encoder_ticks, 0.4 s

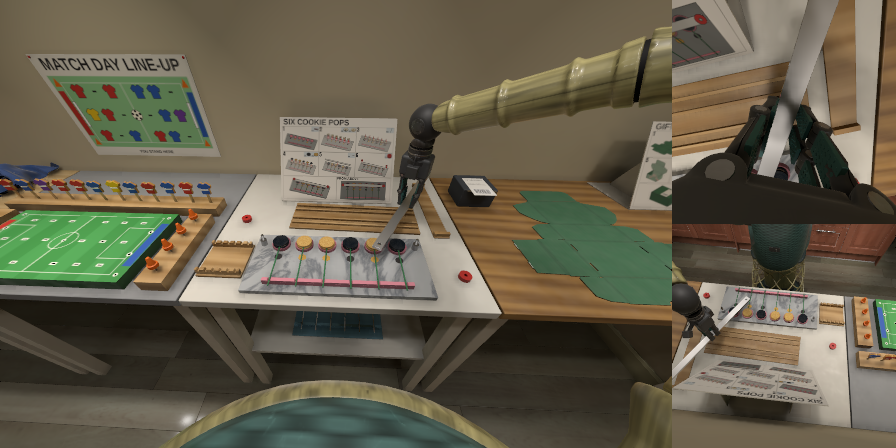R joints 137 33 38 103 -55 -66 74, 743 -204 93, 1 -1 -100, -50 -87 0, 26. Torso joints 466. Camera 135 3 503, 75 3 -66, 4 -100 0
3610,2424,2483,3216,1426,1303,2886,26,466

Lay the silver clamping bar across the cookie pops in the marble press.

3670,2325,2467,3309,1498,1386,3270,16,465
